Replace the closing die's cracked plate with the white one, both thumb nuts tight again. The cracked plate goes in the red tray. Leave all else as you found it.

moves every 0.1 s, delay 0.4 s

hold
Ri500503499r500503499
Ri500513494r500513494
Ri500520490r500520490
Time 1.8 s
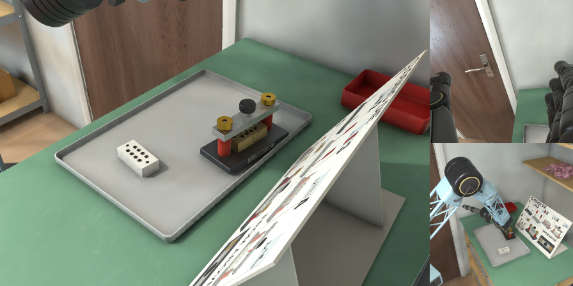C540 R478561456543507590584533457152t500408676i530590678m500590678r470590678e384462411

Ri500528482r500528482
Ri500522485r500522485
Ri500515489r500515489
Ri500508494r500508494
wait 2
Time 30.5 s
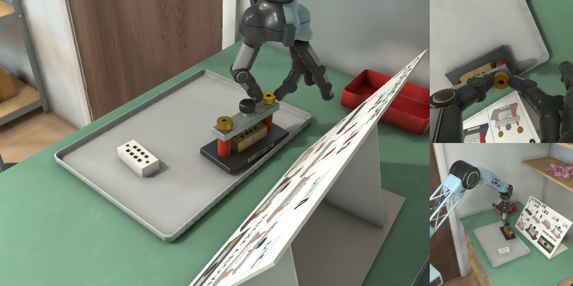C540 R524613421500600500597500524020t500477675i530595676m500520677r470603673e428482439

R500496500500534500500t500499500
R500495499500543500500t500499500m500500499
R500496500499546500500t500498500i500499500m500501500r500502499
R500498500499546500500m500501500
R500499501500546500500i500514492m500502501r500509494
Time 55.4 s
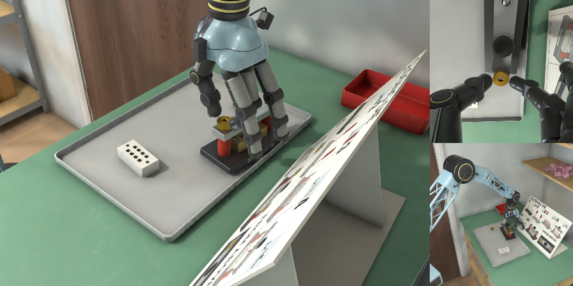C540 R504612402500600501561500421027t500473676i530598675m500524678r470597676e421473441

R500504500500539500500i500505495
R500501500500520500500i500503497
Rm500501500r500502498
hold
Ri500501500r500501499
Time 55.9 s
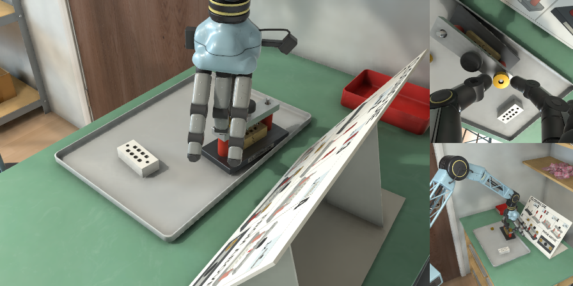C540 R504613402500600500475500403029t500473676i530622659m500525678r470621660e427475452

Rt500503500m500497500
R499500500t500504500m500496500
R499500500500499500500t500504500m500496500
Rt500499500m500496500
R500500500500491500500t500504499i500499501m500494498r500499501
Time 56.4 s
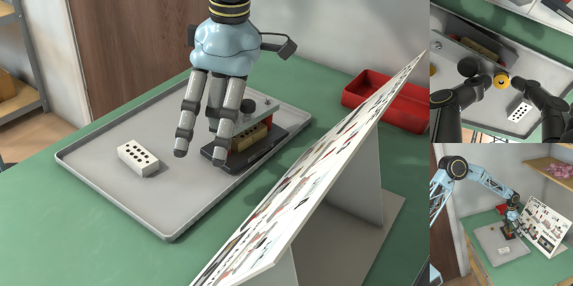C540 R504613402500600500466500406030t500473676i530625656m500526678r470624657e428475454

R500501500500476500500t500509497i500496504m500486495r500494505
R500501500500463500500t500515495i500491507m500479492r500493506
R500500500500455500500i500491508r500493506
R500500500501452500500t500514495i500492506r500492506
R500500500501452500500i500492506m500480492r500492506
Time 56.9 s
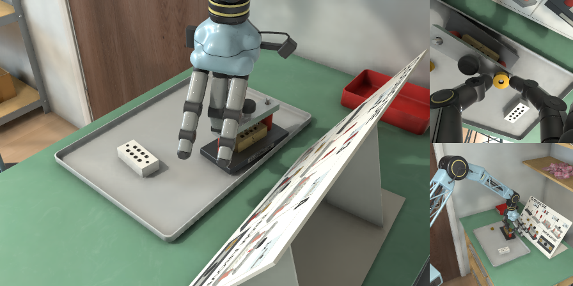C540 R504614402500600500476500403024t500475676i530624657m500522678r470624657e428475454

R500500500501452500500i500492505r500492506
R500500500501451500500i500492505r500492505e489499476
R500500500500451500500i500492505r500492505
R500500500500452500500i500492505
R500500500501452500500t500514495i500493504m500481493r500494503
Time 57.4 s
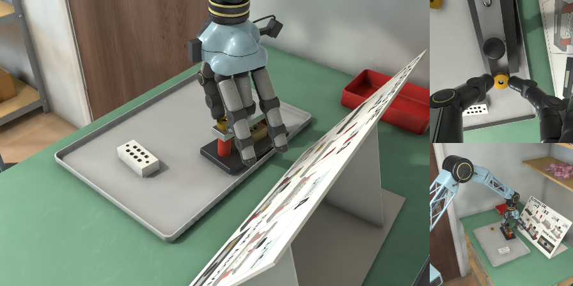C540 R504614402500600500558500418020t500477675i530612667m500520677r470613667e423474444

R500500499501453500500
R500500499501468500500r500495502
R500500500500487500500i500498501r500495502
hold
Rr500496502
